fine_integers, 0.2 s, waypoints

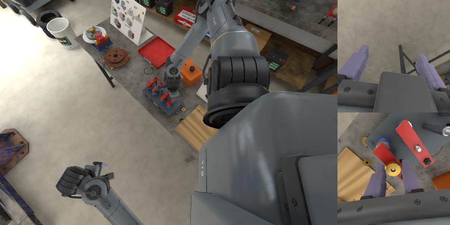R 180 -504 171, -1 0 -100, 34 -94 0, 32. L 463 -8 302, 0 0 -100, 0 -100 0, 94. Base. Head -85 68. Camera 165 -57 1020, 3 -37 -93, -100 -9 0
17978,-50353,17053,-30912,-5473,99,3216,46307,-751,30164,-31414,-1,1,9400,0,0,0,-14838,11860

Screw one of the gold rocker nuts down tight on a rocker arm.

17988,-50356,17007,-30910,-5530,98,16,46306,-753,30165,-31415,-1,1,9400,0,-1,0,-14834,11860
